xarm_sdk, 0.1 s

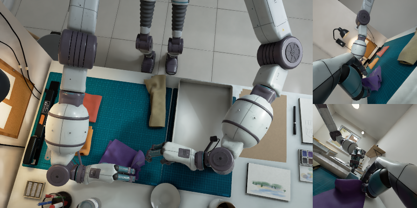R 884 -21 83, -2 71 -70, -1 70 71, 0, tips 23 52 150, 30 71 153, 6 70 152. L 811 83 104, 25 -53 -81, 21 85 -49, 39, tips 21 -28 153, 30 -88 154, 6 -88 155. Base. Camera 872 78 1038, -29 -3 -96, -14 99 1
right.set_servo_cartesian([883.8, -20.7, 83.3, 134.5, -0.4, -178.9])
right.set_gripper_position(0)
right.move_thumb(22.6, 52.0, 150.4)
right.move_index(29.7, 70.7, 153.1)
right.move_middle(5.7, 69.7, 152.1)
left.set_servo_cartesian([811.1, 83.3, 103.5, -148.7, 19.1, 177.2])
left.set_gripper_position(281)
left.move_thumb(21.1, -28.1, 153.1)
left.move_index(30.3, -87.7, 154.4)
left.move_middle(5.7, -88.1, 154.6)
base.move(0.0, 0.0, 0.0)

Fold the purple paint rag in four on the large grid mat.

right.set_servo_cartesian([885.1, -20.6, 83.4, 134.5, -0.6, -178.9])
right.move_thumb(23.4, 60.5, 147.4)
right.move_index(29.4, 62.9, 150.2)
right.move_middle(5.8, 69.9, 152.5)
left.set_servo_cartesian([810.9, 83.1, 104.5, -148.6, 19.1, 177.2])
left.set_gripper_position(280)
left.move_thumb(21.3, -28.5, 153.2)
left.move_index(30.2, -87.1, 154.4)
left.move_middle(5.7, -87.9, 154.6)
base.move(1.1, 0.0, 0.0)
